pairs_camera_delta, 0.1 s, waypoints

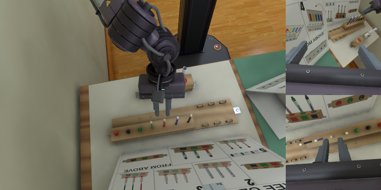R 55 46 560, 9 71 70, -99 3 10, 18. L 477 -194 501, -55 79 27, -82 -57 -1, 110. Base. Camera 1426, -11 -40 -91

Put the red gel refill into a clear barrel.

R: position x=+5 y=+13 z=+5 rotation rx=-0.3 ry=-0.4 rz=-0.7 | L: position x=+0 y=-1 z=+0 rotation rx=+0.0 ry=+0.4 rz=+0.9 | base forward=+0 left=+0 turn_left=+0.0
